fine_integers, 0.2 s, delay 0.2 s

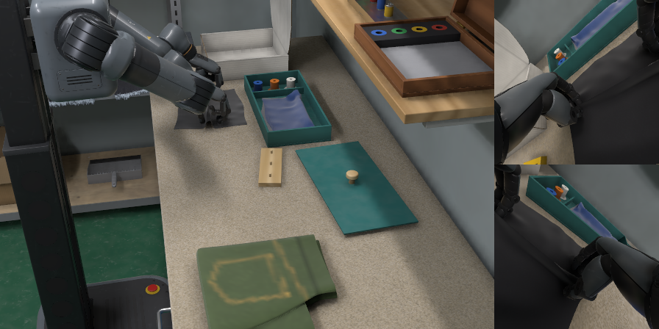R 397 209 817, 2 0 -100, 100 -5 2, 35, tips 17 11 124, 25 61 125, 6 62 125, -13 40 67. L 412 398 815, 1 0 -100, -100 7 -1, 0, tips 18 -43 120, 25 -58 123, 6 -56 122, -14 -43 57. Base. Camera 151 -1648 1805, 15 84 -53, 98 -20 -3
39733,20930,81717,22691,21500,188,3451,1654,1065,12387,2480,6130,12470,560,6201,12472,-1310,4027,6690,41193,39772,81509,-21412,22856,-65,0,1845,-4288,11990,2452,-5783,12294,560,-5614,12169,-1353,-4261,5700,0,0,0

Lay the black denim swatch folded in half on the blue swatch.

40092,20850,81497,22643,21454,223,0,1949,4854,11577,2367,4586,11922,560,4665,11828,-1310,4027,6390,41514,39811,81392,-21409,22850,-60,0,2045,-6257,11231,2348,-4558,11931,560,-4611,11831,-1349,-4332,5620,-2,0,-6
